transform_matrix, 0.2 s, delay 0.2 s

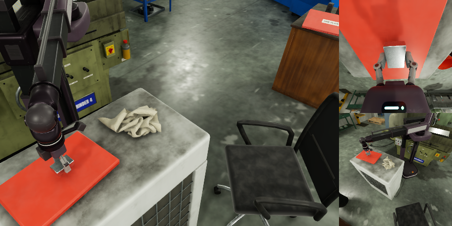R 216 -904 63, 1 0 -100, 74 -67 0, 40. Camera 508 -1413 730, 5 74 -68, 100 -6 1
matrix: 0.671 0.742 0.005 0.216 0.742 -0.671 -0.001 -0.904 0.003 0.005 -1.000 0.063; gripper: 0.040

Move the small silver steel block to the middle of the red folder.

matrix: 0.670 0.742 0.003 0.191 0.742 -0.670 -0.002 -0.912 0.000 0.004 -1.000 0.064; gripper: 0.030
